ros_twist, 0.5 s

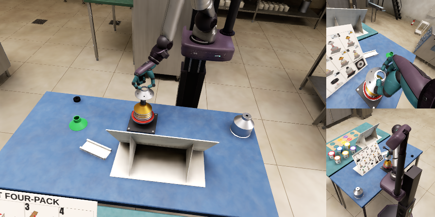R 408 -266 235, 35 13 -93, 35 -94 0, 18, tips 17 24 107, 17 68 108, 6 45 63, -10 42 56, -22 42 51. Base. Camera 1227 -146 893, -73 -2 -68, -9 99 7

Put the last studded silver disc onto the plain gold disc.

twist: {linear: {x: -0.001, y: 0.000, z: -0.002}, angular: {x: 0.00, y: 0.00, z: 0.00}}
gripper: {position: 0.002}
thumb: {thumb_x: 0.000, thumb_y: 0.000, thumb_z: 0.000}
index: {index_x: 0.000, index_y: 0.000, index_z: 0.000}
middle: {middle_x: 0.000, middle_y: 0.000, middle_z: 0.000}
ring: {ring_x: 0.000, ring_y: 0.000, ring_z: 0.000}
little: {little_x: 0.000, little_y: 0.000, little_z: 0.000}
cmd_vel: {linear: {x: 0.000, y: 0.000}, angular: {z: 0.000}}
